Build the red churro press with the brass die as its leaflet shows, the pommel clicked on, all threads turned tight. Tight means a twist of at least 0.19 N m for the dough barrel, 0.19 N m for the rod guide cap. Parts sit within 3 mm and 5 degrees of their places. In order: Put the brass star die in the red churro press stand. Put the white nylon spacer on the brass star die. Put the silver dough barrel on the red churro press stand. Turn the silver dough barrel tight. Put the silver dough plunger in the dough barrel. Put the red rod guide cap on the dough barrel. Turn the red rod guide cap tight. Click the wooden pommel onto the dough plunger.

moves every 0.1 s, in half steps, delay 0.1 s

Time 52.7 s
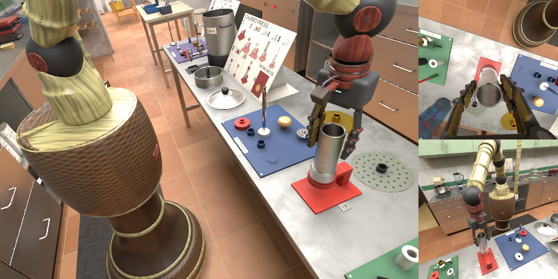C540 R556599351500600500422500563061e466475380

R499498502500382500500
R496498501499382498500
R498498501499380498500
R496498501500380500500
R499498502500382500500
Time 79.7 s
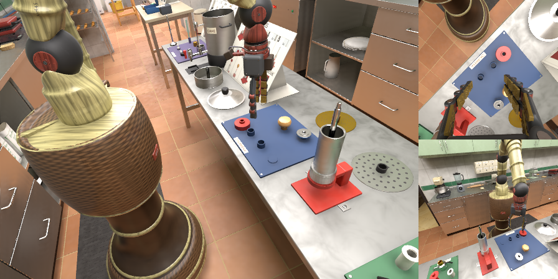C540 R522612416500600499533501594081e451462411

R455564574502480499500
R460560569502482499500
R465550555502486499500
R473536540
R485520521502498499500
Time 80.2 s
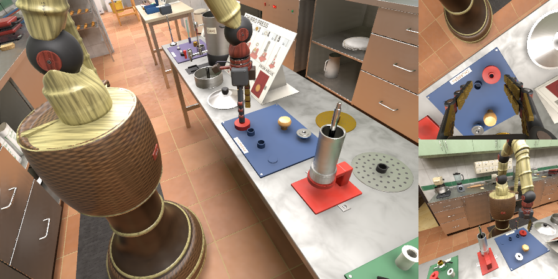C540 R513626432500600499520501598081e454468421

R492508508
R496500501
hold
Re532516502
hold
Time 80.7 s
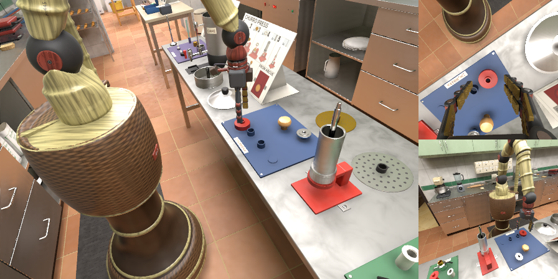C540 R512627434500600500520500598081e455468422

hold
hold
R498498499
hold
R497498497
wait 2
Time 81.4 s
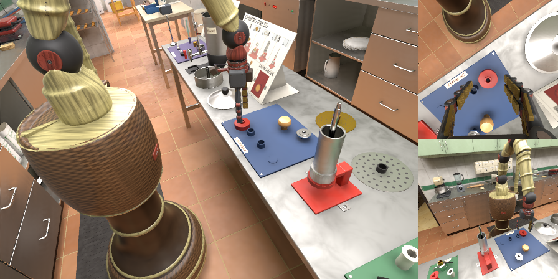C540 R512627434500600500520500598081e455468421

hold
R499508498500500500492
R501518496
R499536496
R499546496
R498546499
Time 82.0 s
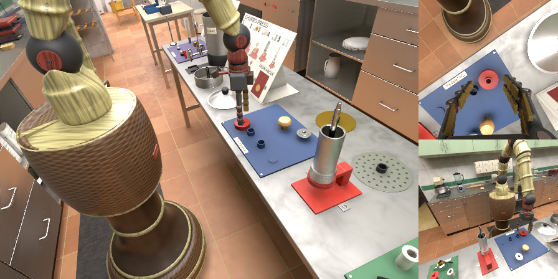C540 R513632433500600500520500598073e459473422

R499532498
R498518499
R496508499
R496502499
hold
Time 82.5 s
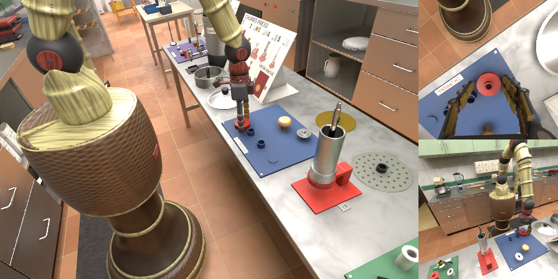C540 R513639433500600500520500598073e462476423

hold
hold
R498498499500500500474
hold
hold
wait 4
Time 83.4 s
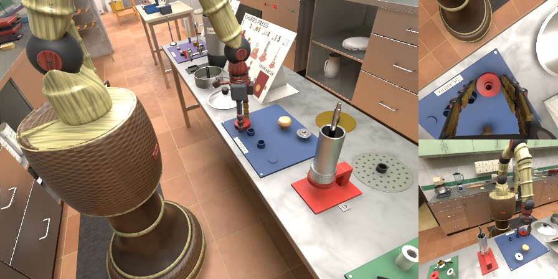C540 R513639433500600500520500598062e462476423

hold
hold
hold
hold
hold
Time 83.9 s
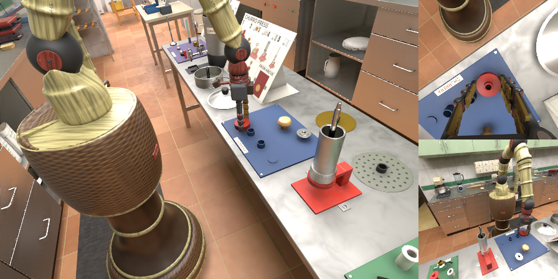C540 R513639433500600500520500598058e462476423

R498488499
R498472499
R499444498500498500500
R501422496500496500500
R508402483500486500500
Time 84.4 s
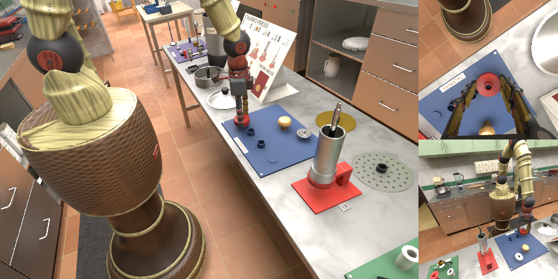C540 R513627433501600500517500598058e456470421

R515396469501476502500
R524398456501468502500
R529404445500464500500
R533410435498462501500
R535414431498460501500
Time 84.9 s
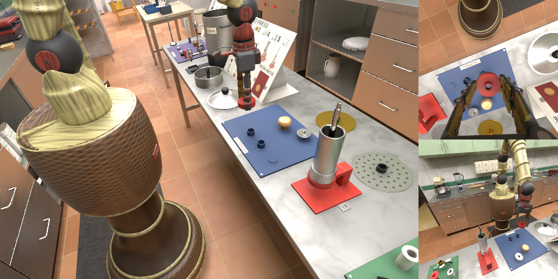C540 R519605422500600501491499600058e445457413

R538418426498460501500
R540422423500462500500
R541426419500462500500
R542430416500462500500
R543432414498460501500
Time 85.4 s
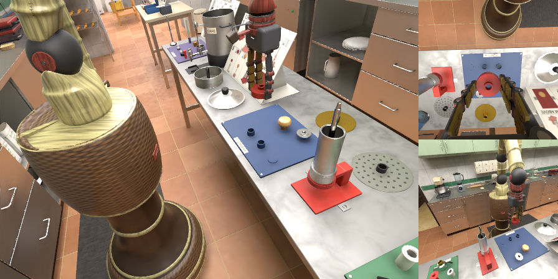C540 R529586403500600501458499591058e442453405

R545434413498460499500
R543438414498462499500
R543442412499462498500
R544444410499462498500
R546448409500462500500
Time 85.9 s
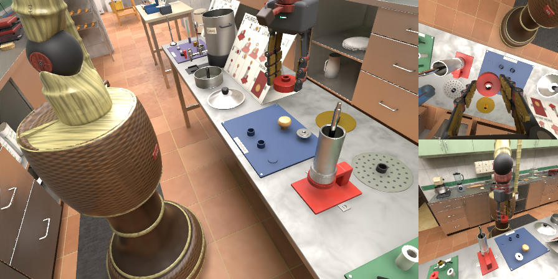C540 R540571381500600501430499571058e445453396

R548452407498462501500
R548456407498462499500
R546462407499464498500
R543470412499468498500
R533490429499478498500
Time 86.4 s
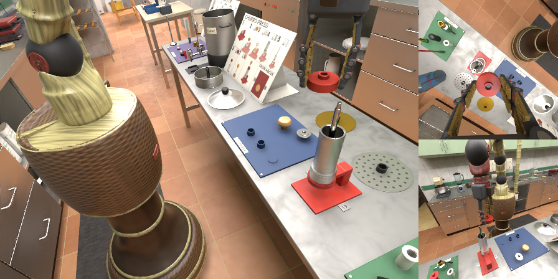C540 R554560356499600501410499544058e453459386

R523506448498488499500
R512512474
R502506493498498499500
R497502503
hold
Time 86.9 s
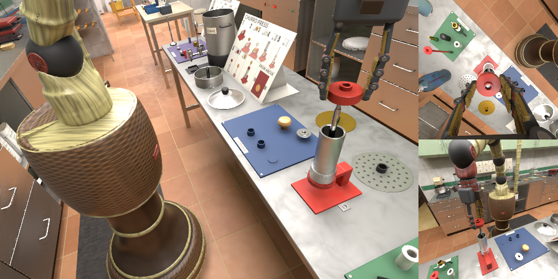C540 R556563350500600500408500540058e457462383

hold
hold
hold
hold
R497496503
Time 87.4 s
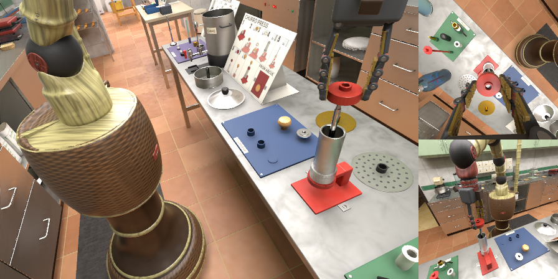C540 R556563350500600500409500540058e457462383

hold
hold
R497498503
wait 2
R496508499
R496520499
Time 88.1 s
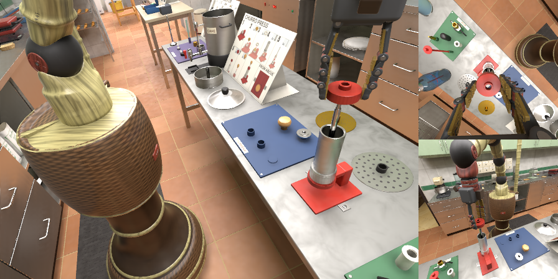C540 R556563351500600500409500540058e457462383

R496534499502500499500
R496538501
R496540501
R496538501
R494544502
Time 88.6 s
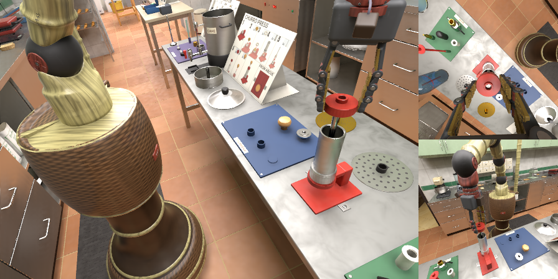C540 R556572351500600501409500540058e459465382

R496550501
R496548501
R498538501
R496526501
R496518501
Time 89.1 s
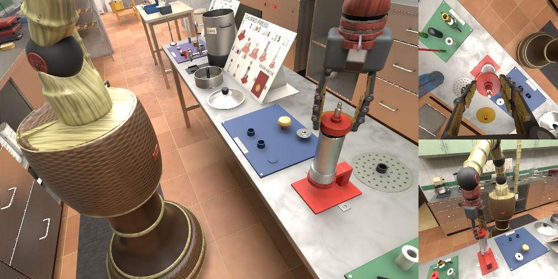C540 R556583351500600501409500540058e462469381

R496510501
R496506501
R498502501
hold
hold
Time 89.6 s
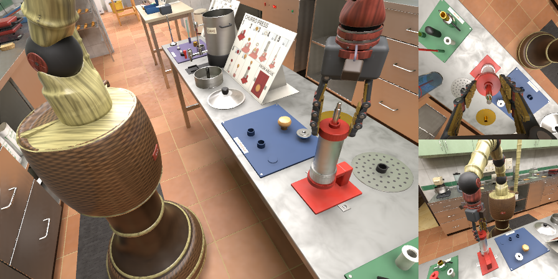C540 R556586351500600501409500540058e463470381

R498502501500544500500
R498504501500590500500
R498504501500614500500
R498504501500616500500
R496504501500616500500
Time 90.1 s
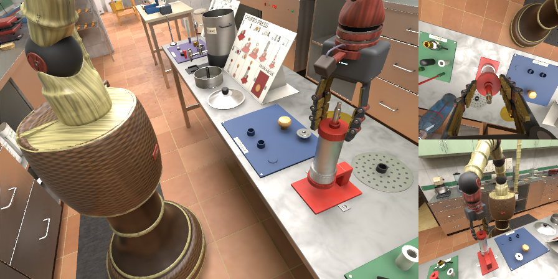C540 R556586351500600500455500589058e463470381

R496504501500616500500
R496504501501616502500
R497504503501616502500
R497504503500616500500
R497504503500614500500
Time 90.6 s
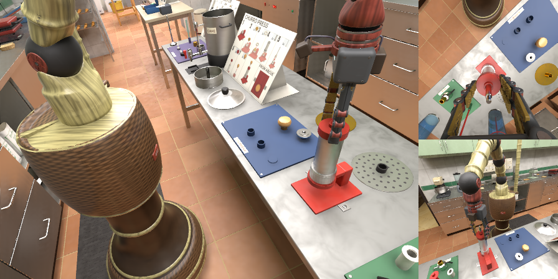C540 R556586351500600500552500586058e463469381

R499504502500614500500
R499504502500616500500
R499504502500616500500
R499504502500616500500
R499504502500616500500
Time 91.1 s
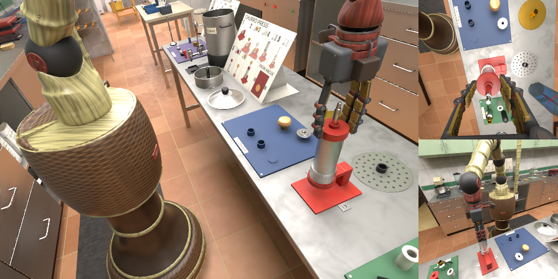C540 R556586351500600500600500503058e463470381

R499504502501616502500
R499504502501616502500
R499504502501616502500
R499504502501616502500
R499504502500616500500
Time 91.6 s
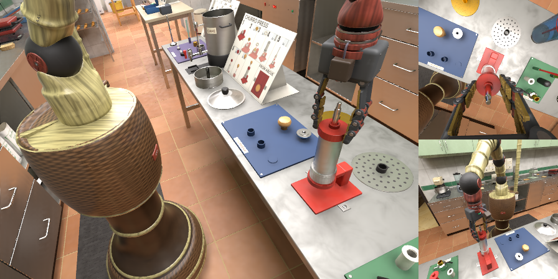C540 R556586351500600500555500417058e463470381

R499504502502616499500
R499504502502608499511
R499504502502570499500
R499504502502530499500
hold
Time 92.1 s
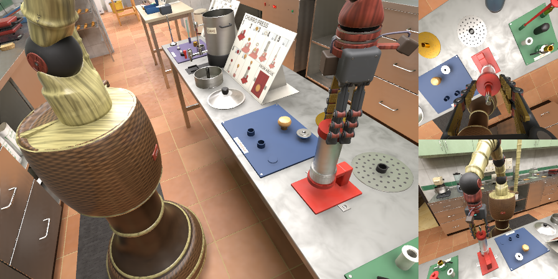C540 R556587351500600500487500401062e463470381

R496498501
hold
hold
hold
hold
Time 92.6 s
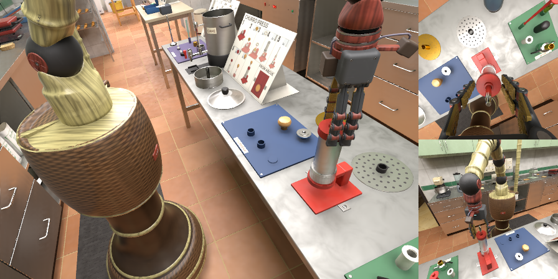C540 R556587351500600500487500401069e463470381

hold
R498498501500454500500
R498498501500408500500
R496498501500382500500
R496498501499382498500
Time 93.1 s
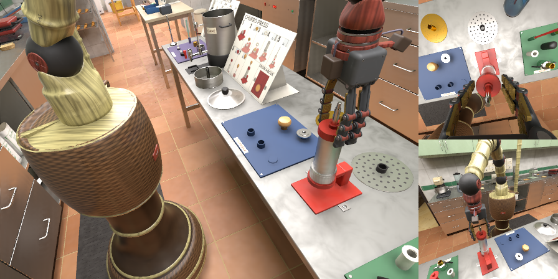C540 R556587351500600500537501407069e463470381

R496496501499382498500
R496496501500382500500
R496498501500380500500
R498498501500380500500
R498498501500382500500
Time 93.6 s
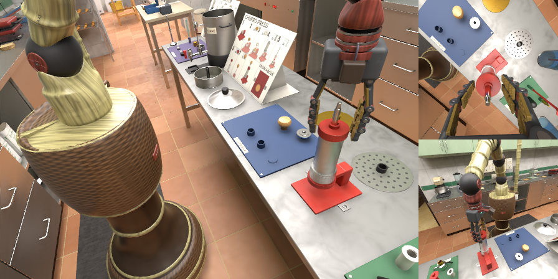C540 R556587351500600500599500486069e463470381

R498496501500382500500
R496498501499382498500
R496498501501382498500
R496498501500382500500
R498498501500382500500
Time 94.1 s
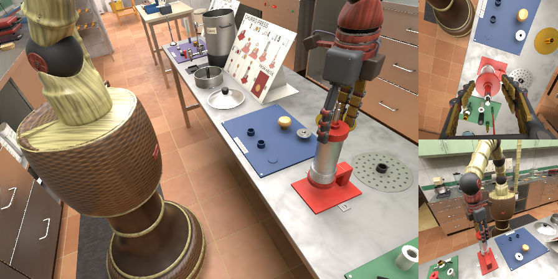C540 R556586351500600500563500578069e463470381

R499498502500382500500
R498496501500382500500
R496496501499382498500
R496498501499382498500
R496498501499382498500
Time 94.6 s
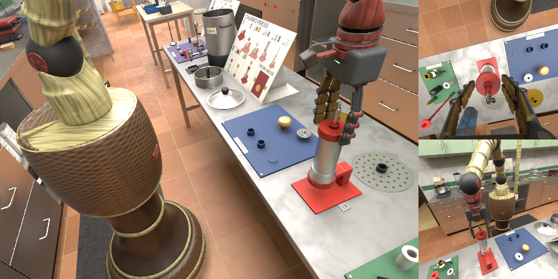C540 R556586351500600500464500593069e463470381

R498498501500380500500
R498498501500380500500
R498498501500382500500
R496496501499382498500
R496496501499382498500
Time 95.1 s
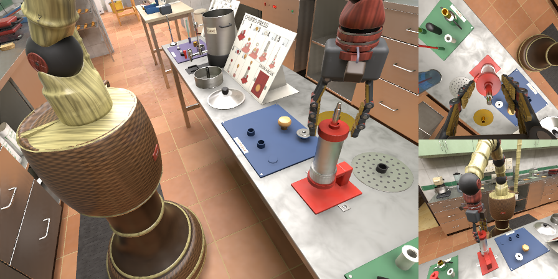C540 R556586351500600500400500506069e463470381

R496498501500382500500
R496498501500382500500
R499498502500382500500
R498496501499390498500
R496498501500428500500
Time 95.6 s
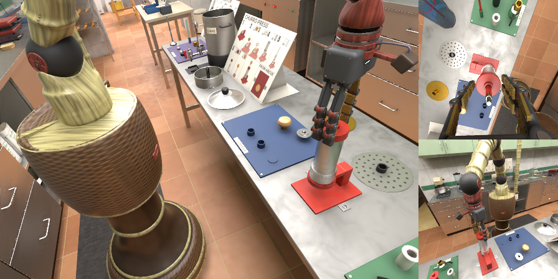C540 R556586351500600500435500424069e463470381

R496498501502470499500
hold
R498498501500500500478
hold
hold
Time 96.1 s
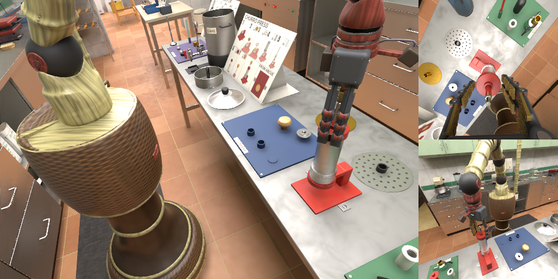C540 R556586351500600500446500416068e463470381

hold
hold
hold
hold
hold
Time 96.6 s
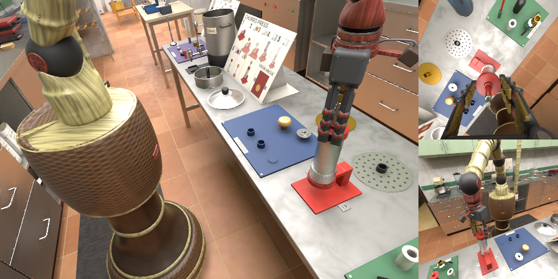C540 R556586351500600500446500416058e463470381

hold
hold
R497498503499546498500
R497498503499594498500
R497498503500618500500
